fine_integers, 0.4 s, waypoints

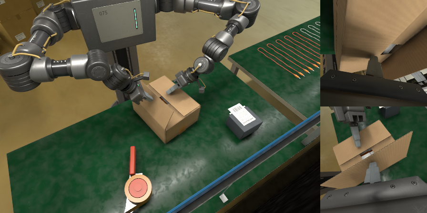R 479 18 209, 1 57 -82, 100 -1 1, 0. L 426 134 151, -17 -70 -70, 51 -67 54, 0. Base. Camera 1019 -124 875, -57 20 -79, 35 94 -2
47910,1809,20874,-18825,-18694,-5980,0,42595,13389,15137,23257,5629,-4579,0,0,0,0

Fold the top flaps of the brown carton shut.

46525,6141,16185,-18825,-18694,-5952,0,40184,12042,15138,23163,5740,-4627,9,-17,0,0
